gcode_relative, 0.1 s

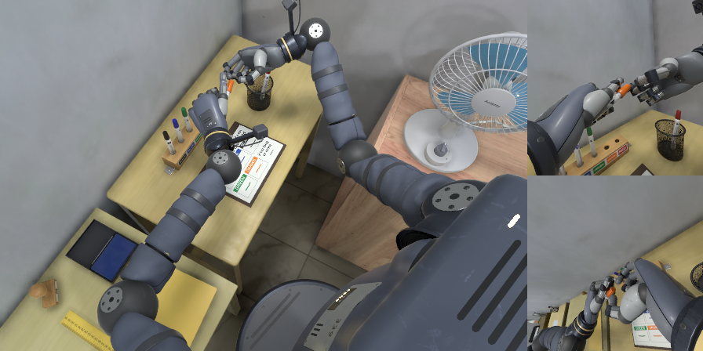R 602 -241 250, -18 97 -15, 92 11 -38, 13, tips 17 27 106, 17 67 107, 6 44 75, -10 40 66, -21 39 60. L 623 -216 192, 45 -64 -62, -80 1 -60, 0, tips 62 -91 87, 22 -43 68, 5 -48 61, -13 -44 54, -29 -45 53. Base. Camera 192 112 869, 28 -34 -90, -72 -70 4

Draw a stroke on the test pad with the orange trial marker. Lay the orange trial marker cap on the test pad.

T1 G91 G1 X0.5 Y0.7 Z-0.1 A-0.3 B3.6 C1.3 S13.4
